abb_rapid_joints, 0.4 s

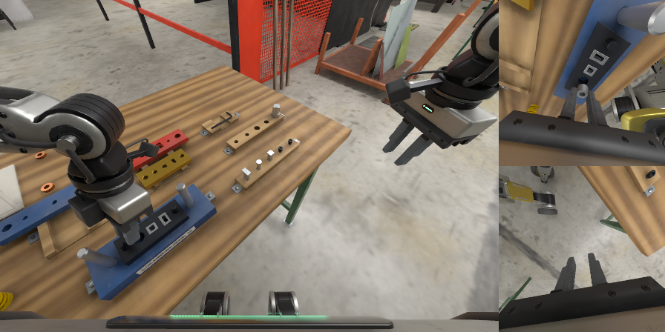R joints 128 69 -123 121 -78 86 -56, 361 -292 1012, 0 0 -100, 97 24 0, 24. L joints 108 57 -116 140 -78 87 49, 226 221 946, -27 16 -95, -52 -86 0, 19. Torso joints 418. Base. Head 0 52. Camera 115 0 1283, 62 0 -79, 0 -100 0
T_ROB_R: MoveAbsJ [127.6,68.7,-123.0,121.3,-77.6,85.6,-55.8], vmax, fine, tool0;
T_ROB_R: g_MoveTo 24.4;
T_ROB_L: MoveAbsJ [107.6,56.5,-115.9,140.5,-78.2,87.5,48.8], vmax, fine, tool0;
T_ROB_L: g_MoveTo 18.8;
Set_torso [417.5];
Set_base [0.0,0.0,0.0];
Set_head [0.1,52.0];

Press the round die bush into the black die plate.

T_ROB_L: MoveAbsJ [104.5,56.1,-117.4,139.8,-82.6,85.3,49.0], vmax, fine, tool0;
T_ROB_L: g_MoveTo 0.1;
